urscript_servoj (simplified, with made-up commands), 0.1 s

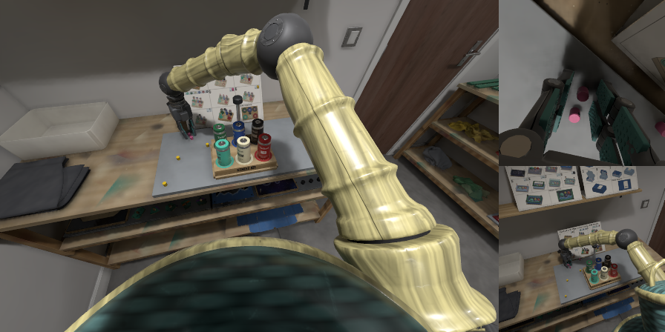R joints 115 -11 50 66 -46 -65 25, 798 273 861, 0 0 -100, 54 -84 1, 32. Torso joints 534. Camera 128 -3 1379, 65 -2 -76, -4 -100 0
servoj([1.9994, -0.1983, 0.8810, 1.1490, -0.8038, -1.1398, 0.4409])
rq_move(182)
set_torso([0.534])

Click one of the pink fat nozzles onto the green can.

servoj([1.9988, -0.1934, 0.8836, 1.1518, -0.8025, -1.1336, 0.4388])
rq_move(255)
